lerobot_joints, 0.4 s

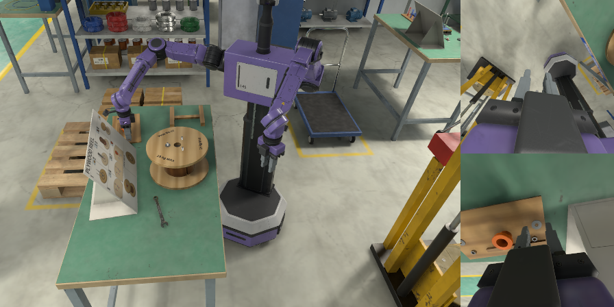R joints 135 83 20 87 -62 -77 -105, 426 -566 910, 0 0 -100, 81 59 0, 34. L joints 144 -2 4 82 19 -72 -2, 572 213 1114, 0 0 -100, -44 -90 0, 28. Torso joints 828. Base. Camera 1500 407 1981, -71 -27 -66, -38 92 3
{"right_j1.pos": 134.7, "right_j2.pos": 83.3, "right_j3.pos": 20.4, "right_j4.pos": 87.1, "right_j5.pos": -61.7, "right_j6.pos": -77.0, "right_j7.pos": -105.3, "right_grip.pos": 36, "left_j1.pos": 143.5, "left_j2.pos": -1.8, "left_j3.pos": 3.7, "left_j4.pos": 82.5, "left_j5.pos": 18.8, "left_j6.pos": -71.7, "left_j7.pos": -1.6, "left_grip.pos": 30, "t1.pos": 827.8, "forward.pos": 0.0, "left.pos": 0.0, "turn_left.pos": 0.0}

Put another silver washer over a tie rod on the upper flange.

{"right_j1.pos": 128.2, "right_j2.pos": 79.3, "right_j3.pos": 20.1, "right_j4.pos": 84.5, "right_j5.pos": -60.0, "right_j6.pos": -69.2, "right_j7.pos": -109.4, "right_grip.pos": 36, "left_j1.pos": 143.6, "left_j2.pos": -1.7, "left_j3.pos": 3.7, "left_j4.pos": 82.6, "left_j5.pos": 18.8, "left_j6.pos": -71.7, "left_j7.pos": -1.6, "left_grip.pos": 30, "t1.pos": 827.8, "forward.pos": 0.0, "left.pos": 0.0, "turn_left.pos": 0.0}
